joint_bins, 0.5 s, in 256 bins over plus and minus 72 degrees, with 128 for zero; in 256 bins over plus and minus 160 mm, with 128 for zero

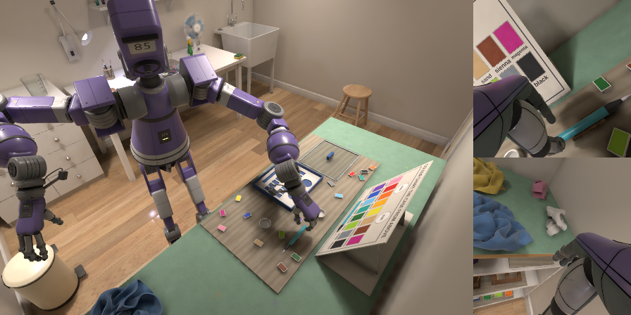R joints 85 116 -80 135 -123 52 -121, 312 -451 187, 0 0 -100, 91 -43 0, 96, tips 15 -12 123, 21 106 124, 4 106 125, -13 107 122. L joints 75 46 -69 79 40 -59 54, 611 296 52, 0 0 -100, -97 -26 0, 13, tips 15 -27 125, 15 -67 126, 6 -44 74, -10 -41 66. Torso joints 494. Base. Camera 967 -173 854, -66 37 -65, 51 86 -3

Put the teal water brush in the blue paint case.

128 128 128 128 128 128 128 255 128 128 128 128 128 128 128 128 128 128 128 128 123 125 128 122 125 135 130 35 128 128 128 128 128 128 128 128 128 128 128 128 128 128 128 128
